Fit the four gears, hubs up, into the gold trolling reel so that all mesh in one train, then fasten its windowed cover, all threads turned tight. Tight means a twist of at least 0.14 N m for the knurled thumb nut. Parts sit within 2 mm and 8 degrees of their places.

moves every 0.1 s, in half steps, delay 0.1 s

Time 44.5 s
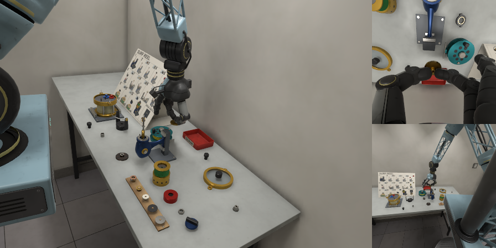C527 R500610476508599511443496582004t500484658i530595676m500511660r470594676e464446412

R393500572500494500500e434506546
R393500572500494500500e438510542
R393498574e439512541
R393498574500496500500e439514539
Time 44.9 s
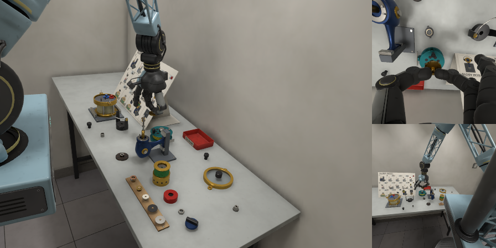C527 R478610492507599511440496580004t500484658i530595676m500511660r470594676e449447422

R391500572500494500500
R391500572500494500500
R393498574502496500500
R393498574502496500500
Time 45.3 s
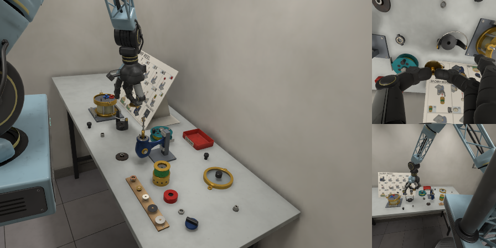C527 R455610508507599510437496578004t500484658i530595676m500511660r470594676e436451430

R393502572500496500500
R395502573500496500500
R402506568502496500500
R412508560502496500500
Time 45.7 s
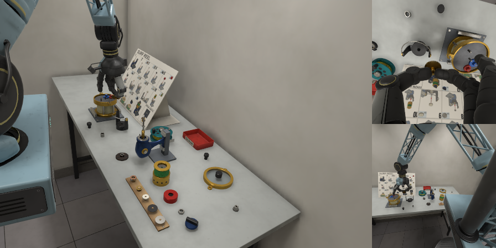C527 R433611523507599510435497576004t500484658i530595676m500511660r470594676e424457438

R429514547
R443518537
R464522525502498500500
R481522512
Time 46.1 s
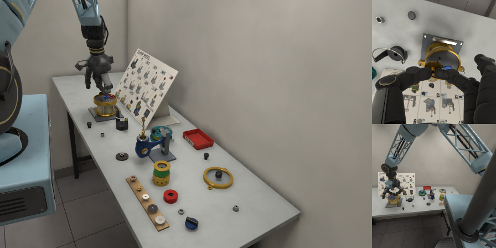C527 R417613534507599511434497575004t500484658i530595676m500511660r470594676e415464445

R493514505t500504498m500492495
R498504500
hold
hold
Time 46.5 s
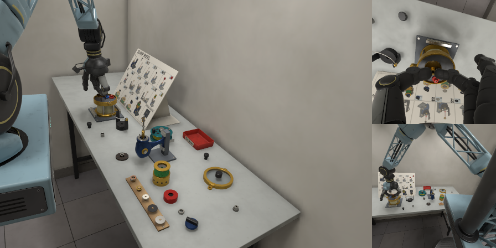C527 R414617536507599511433496574004t500484658i530595676m500511660r470594676e414466447

hold
hold
R500502500496500499500
R500506500493500496500
R498510500493500494500
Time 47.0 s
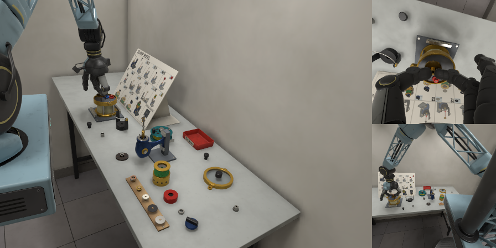C527 R414617536507599511433497574004t500484658i530595676m500511660r470594676e414467447

R498510500495500495500
R500510500
R500512500
R500512500
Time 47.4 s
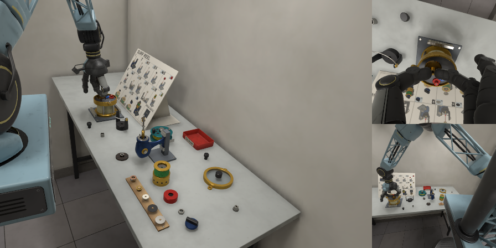C527 R414619536510599506433502574004t500483658i530595676m500511660r470594676e412470449

R498510500
R500510500
R500510500
R500510500
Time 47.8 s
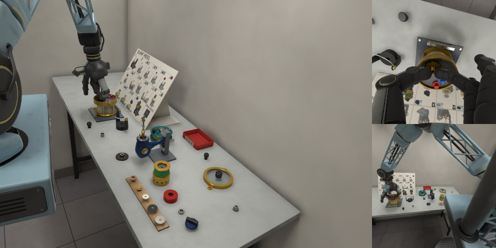C527 R414622536510599506433502574004t500483658i530595676m500511660r470594676e412471450

R500508498
hold
R500502500
hold
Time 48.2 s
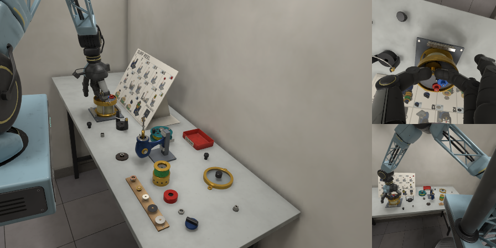C527 R414623536510599507433502574004t500484658i530595676m500511660r470594676e412472451

hold
Rt500503498m500494497
R500498500t500501499m500498499
Rt500499500m500501500
R500496498
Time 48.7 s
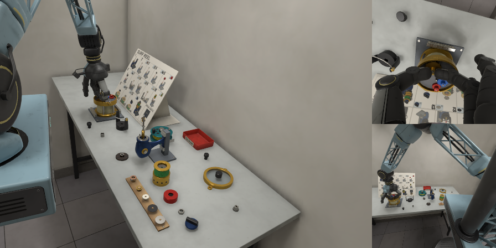C527 R414623536510599506433502574004t500483658i530595676m500511660r470594676e412472451

Rt500499500m500502500
R500494500t500497500i500511494m500505500r500511494
R500490500t500494500i500520489m500508500r500520489
R500484500t500496499i500520488r500520489e493492494
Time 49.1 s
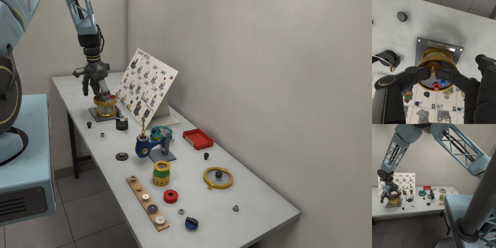C527 R414622536510599507433502574009t500481658i530600673m500514660r470599674e412472450

R500474498i500518488r500515490
R503464496i500512491r500512491
R512448490r500509493
R522440480i500504497r500506495
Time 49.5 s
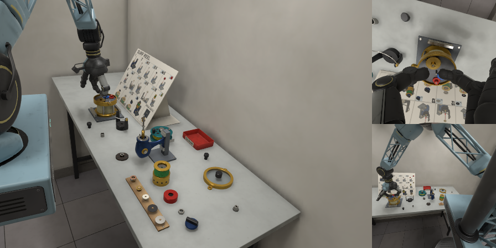C527 R414616536510599507433502574018t500478657i530622660m500519660r470621661e411469448

R546440464
R572454449500498500500i500501499r500501499
R597470436498494502500i500501499r500503497
R609482428498492502500
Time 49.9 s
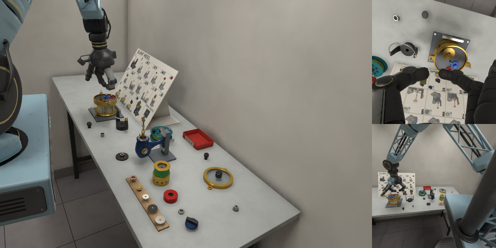C527 R426606528510599507432501573018t500478657i530623659m500519660r470622659e417458440

R615492426498492502500
R615496426498490502500
R617498428498488502500
R617500428498488502500e569480461
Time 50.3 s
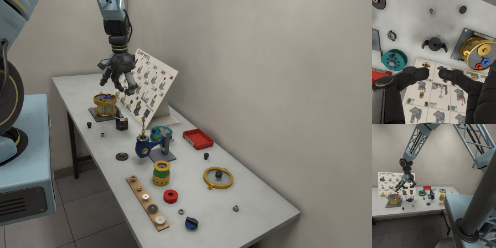C527 R449604512508599507427501568018t500478657i530623659m500519660r470622659e432450431

R615498428498488502500
R613500425498488502500
R614500423498488502500
R613500419498486502500
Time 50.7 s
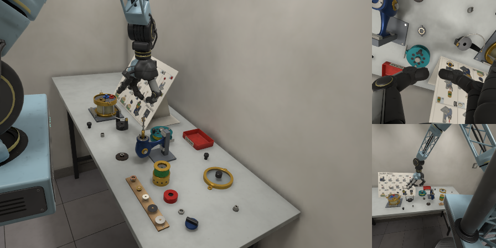C527 R473604496506600506421501561018t500478657i530623659m500519660r470622659e447446422

R607498416498486502500
R602500411496486501500
R598500408496486501500
R593500403498486502500e555492442
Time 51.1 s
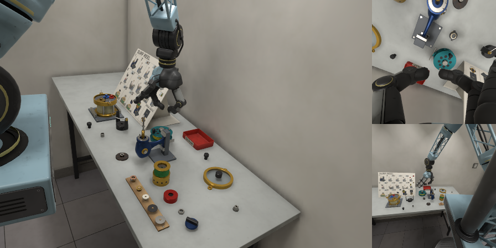C527 R495604478504600505415501552018t500478657i530623659m500519660r470622659e462444410

R590498398498486502500e550490437
R585498395498486502500e548492434
R581500392498486502500e546494434
R580500390498486502500e544494434
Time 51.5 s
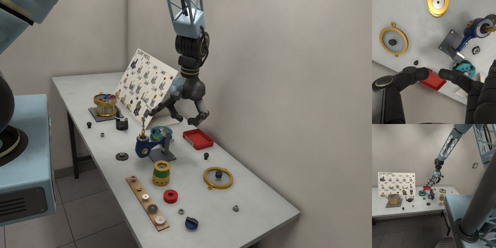C527 R514604456503600504410501543018t500478657i530623659m500519660r470622659e474442397

R578502387496486501500e542498433
R580504390496486501500e542502435
R579514392498488502500e545510440
R578526396498488502500
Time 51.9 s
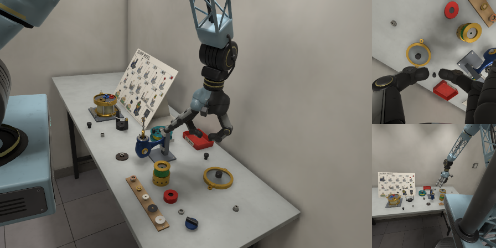C527 R530604433501600502406500533018t500478657i530623659m500519660r470622659e483442382

R576544399498488500500
R574558407498490500500
R565568421498490500500
R554572436496490499500
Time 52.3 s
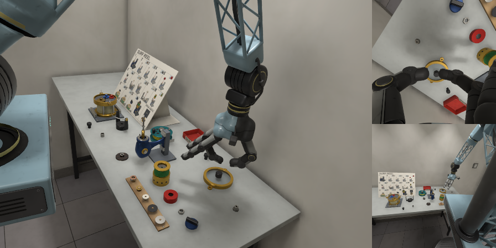C527 R546614412500600501403500525018t500478657i530623659m500519660r470622659e495448371

R542566453
R532556466498496500500
R523542476
R515532485
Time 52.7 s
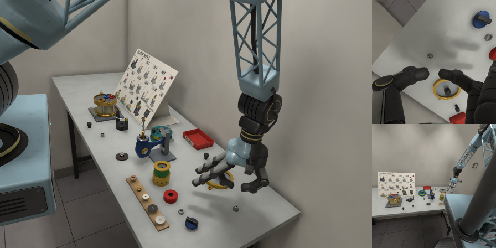C527 R554628403499600500402499520018t500478657i530623659m500519660r470622659e507458368

R507516493
hold
hold
hold
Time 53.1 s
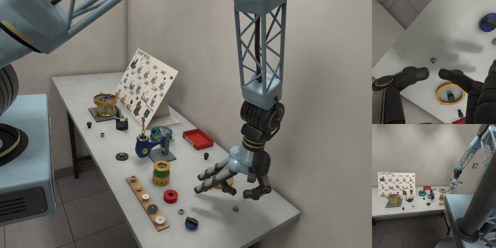C527 R556631401500600500402500520018t500478657i530623659m500519660r470622659e510461367

R500514502
R498526502
R498538502
R500542502
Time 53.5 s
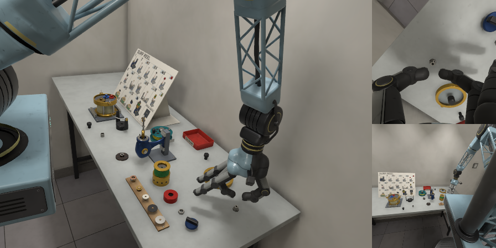C527 R556634401500600500402500520018t500478657i530623659m500519660r470622659e511463368

R500538500
R500530498
R500520498
R498512500
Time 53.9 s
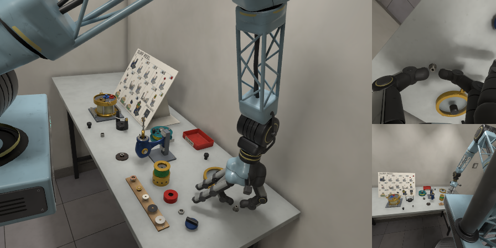C527 R556642401500600500402500520018t500478657i530623659m500519660r470622659e515468371

R498506500
hold
R500500500
hold
Rt500502500m500498500r500502498
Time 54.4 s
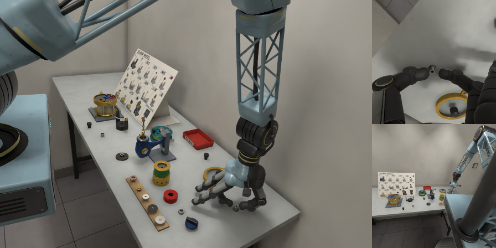C527 R556643401500600500402500520018t500478657i530623659m500519660r470622659e516470371

Rt500505500m500495500
hold
Rm500495500
Rt500503500m500495500
Rt500503500m500495500
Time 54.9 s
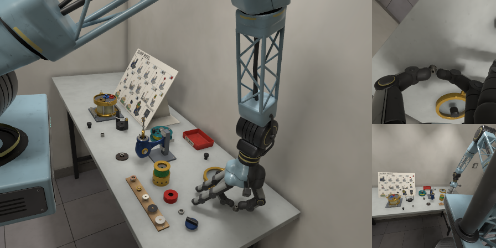C527 R556643401500600500402500520009t500482657i530623659m500515660r470621660e516470371

Rt500503500m500495500
Rt500504500m500495500
Rt500500499i500501499m500498498
Rt500502498i500499501m500495496r500500499
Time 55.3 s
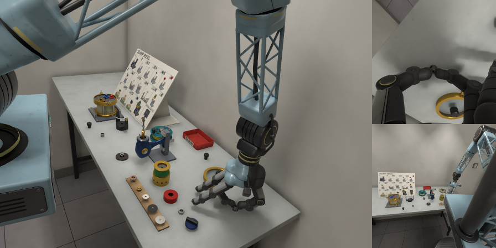C527 R556643401500600500402500520004t500484658i530623659m500511661r470621660e516469371

R500500500t500503497i500494505m500493495r500495504
R500490502i500491507r500492506
R497480504t500505498i500491507m500493497r500493505
R490464508i500492506r500496503e477472501
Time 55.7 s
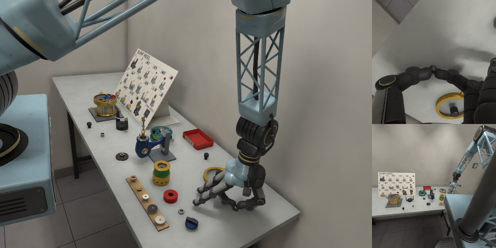C527 R556642402500600500402500520004t500483658i530618663m500511660r470614666e515469371

R485448513i500492505r500499500e467460501
R480428520i500493505r500501499
R474416527i500494504
R464404538i500495503r500503498
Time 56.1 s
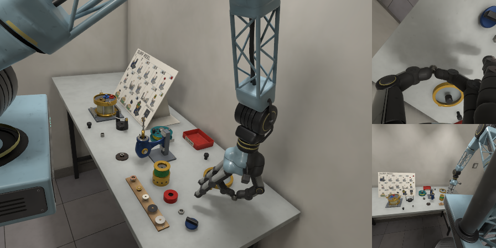C527 R553632404500600500402500520004t500484658i530608670m500511660r470605672e509461371

R455398552i500499500
R445408570i500499500
R437428587i500498501
R430452602i500495502
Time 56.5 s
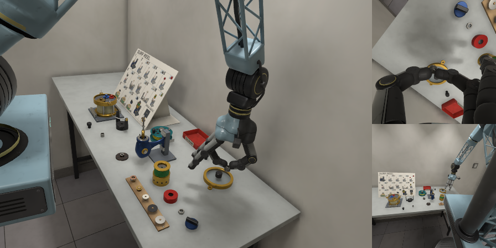C527 R544611415501600500402501520004t500484658i530604672m500511660r470604673e495447372

R427470608e453484558
R427484610t500505497i500496502
R426494611i500495502
R428498612
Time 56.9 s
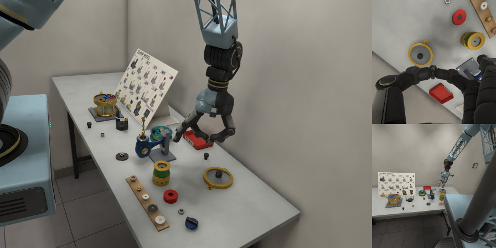C527 R529604437500600500402500520004t500484658i530599674m500511660r470605672e484443383

R428500614
R424500611
R423500609
R418500604
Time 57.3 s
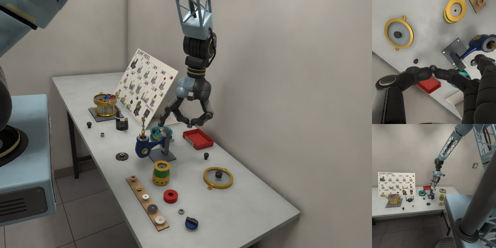C527 R514604461500600499402500520004t500484658i530595676m500511660r470605672e479445397

R414500603e460514565
R409500598
R405500595
R402500588
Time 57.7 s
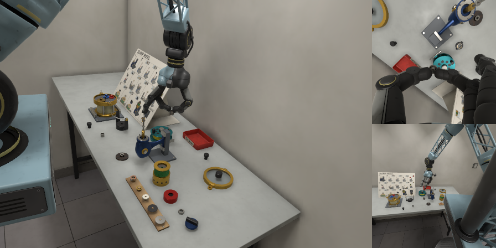C527 R496604483500600499402500520004t500484658i530595676m500511660r470605672e471448410

R399500584
R394500580
R390500578
R389498575
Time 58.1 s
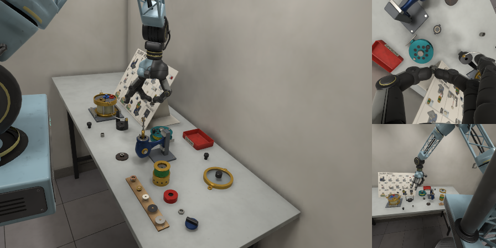C527 R475604501500600499402500520004t500484658i530595676m500511660r470605672e461452422

R389498575e439520549
R391500574
R389502575
R391508574
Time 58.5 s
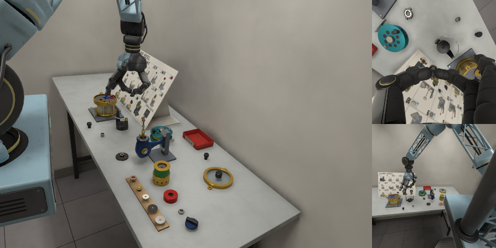C527 R451604517500600499402500520004t500484658i530595676m500511660r470605672e449457432

R393514574
R402524568
R416532560
R437536548
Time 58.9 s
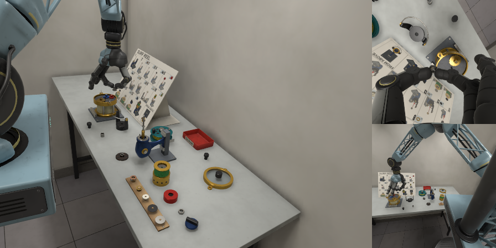C527 R429607533500600499402500520004t500484658i530595676m500511660r470605672e438465443

R454538537
R468534526
R482526517
R493514507
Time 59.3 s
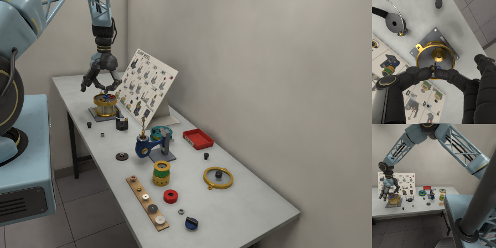C527 R418615541500600499402500520004t500484658i530595676m500511660r470605672e432475451

hold
hold
hold
R500498500
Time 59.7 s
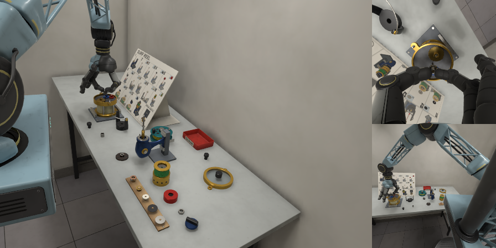C527 R417617542500600500402500520004t500484658i530595676m500511660r470605672e431476452

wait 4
R502500498
R502504498
R502508498
R502512498
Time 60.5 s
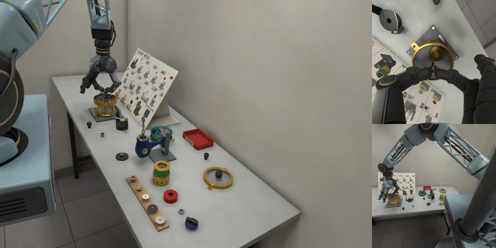C527 R417617542500600500402500520004t500484658i530595676m500511660r470605672e432476452

R502512498
R502510498
R500510500
R500510500
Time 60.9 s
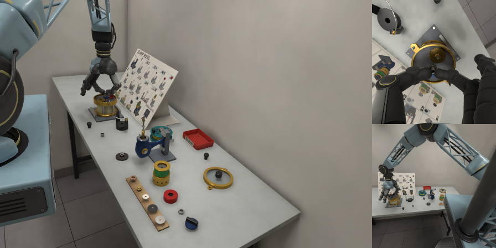C527 R418619542500600500402500520004t500484658i530595676m500511660r470605672e432478453

R500512500
R500512498
R500512498
R500510500
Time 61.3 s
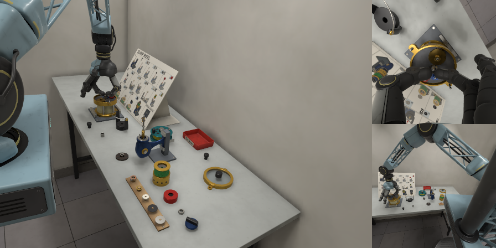C527 R417622542500600500402500520004t500484658i530595676m500511660r470605672e432479454

R500506500
hold
hold
hold
Rt500504497m500495497r500502498
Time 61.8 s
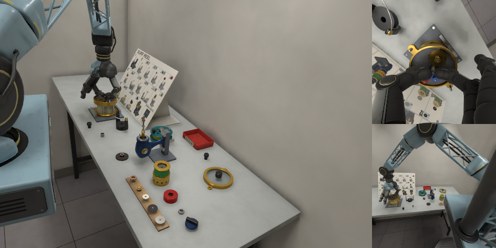C527 R417623542500600500402500520004t500484658i530595676m500511661r470605672e432480454

R500498498t500501499m500498499r500501499
Rt500499500m500501500r500501500
R500496500
R500496500t500498500m500501500
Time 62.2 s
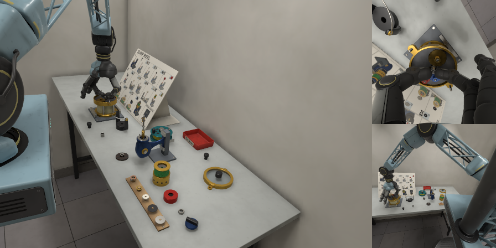C527 R417623542500600500402500520004t500484658i530595676m500511661r470603674e432480454

R500494500t500497500i500510495m500504500r500508495
R500490498t500494500i500519489m500507500r500514491
R502484500t500491500i500520488m500510500r500515489
R502476498t500489500i500519487m500511500r500511491
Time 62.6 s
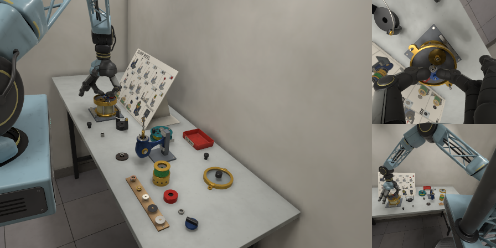C527 R417621542500600500402500520013t500480658i530607670m500516661r470613667e432479454

R505466497i500513491m500510500r500509493
R510450492t500495500i500508494r500505496
R520438484t500498500i500504497r500505496
R542442464500502500500r500503497
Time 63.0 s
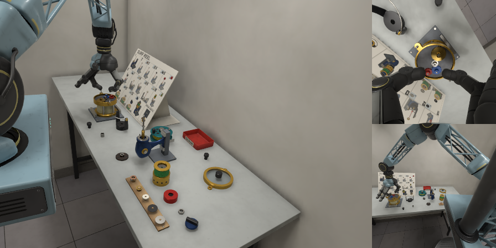C527 R419613541500600500402500520033t500471658i530623658m500527661r470622659e433475451

R564454446i500501499e526442454
R585468432500504500500r500502498e537444450
R595480424498504500500r500504496
R602490419498504500500
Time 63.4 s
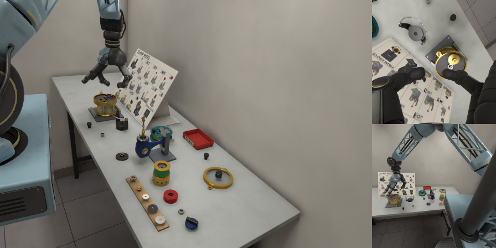C527 R433604529500600501403500522034t500470658i530623658m500528661r470622660e438463441

R603494417498506500500i500502498
R601498416498506500500
R601500416500506500500
R603500417500506500500
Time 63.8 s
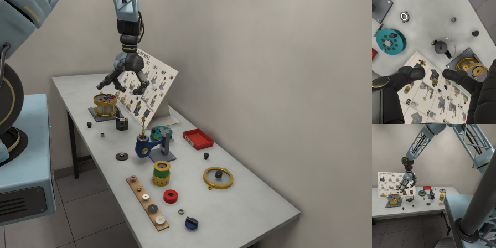C527 R454604512500600500403500526034t500470658i530623659m500528661r470622659e449454430

R603498417498508500500
R602498419498508500500e540480453
R600500418498506500500e538482453
R601500416500506500500e541484451
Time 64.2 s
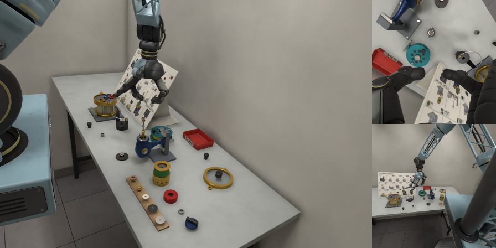C527 R476604494500600500405500531034t500470658i530623659m500528661r470622659e459449419

R601500416500506500500
R602498419498508500500
R602498419498508500500
R600500418500506500500
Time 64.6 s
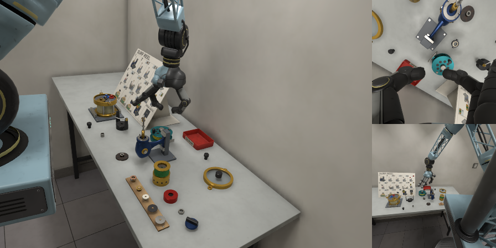C527 R497603477500600500406500535034t500470658i530623659m500528661r470622659e468446409

R601502416500506500500
R601506416498506500500
R600512418498506500500
R598524420500506500500
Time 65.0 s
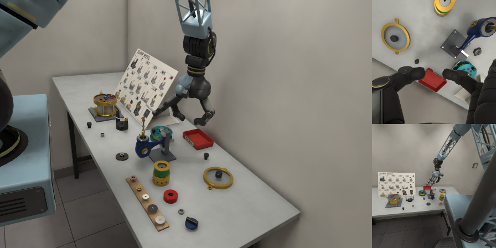C527 R518604459500600500408500539034t500470658i530623659m500528661r470622659e478446398

R595534424500506498500e550522474
R585546432500506498500e548528483
R571552443500506498500
R554554456
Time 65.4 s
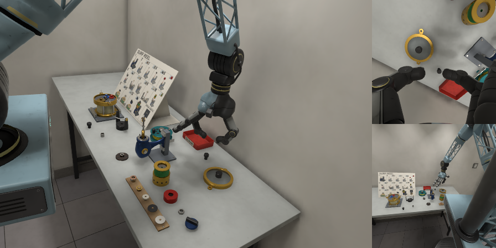C527 R537612444500600500410499543034t500470658i530623659m500528661r470622659e489450391

R539550467498502500500
R525540479
R517528487
R507514493
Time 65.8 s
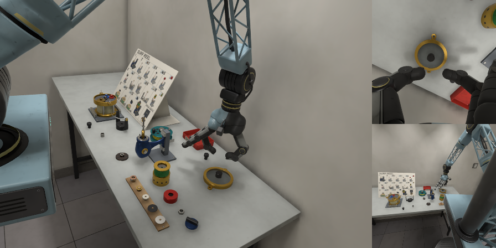C527 R545622438499600500410500544034t500470658i530623659m500528661r470622659e498457390

hold
hold
hold
R500514498
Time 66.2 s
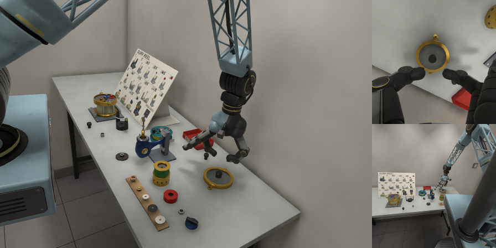C527 R545623437500600500410500544034t500470658i530623659m500528661r470622659e499459391

R500530500
R502544500
R502548500
R500550498
